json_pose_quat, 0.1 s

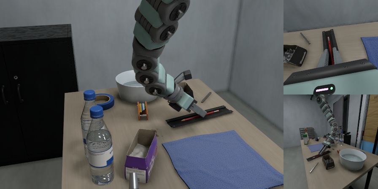R 389 -131 789, 14 -75 -65, -98 -19 0, 18. Base. Camera -416 294 1284, 88 -22 -43, -24 -97 -1
{"arm": {"position": [0.389, -0.131, 0.789], "rotation": [0.268, 0.699, -0.579, 0.323], "gripper": 0.018}, "base": [0.000, 0.000, 0.000]}

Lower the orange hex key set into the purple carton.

{"arm": {"position": [0.389, -0.129, 0.794], "rotation": [0.268, 0.699, -0.580, 0.322]}}
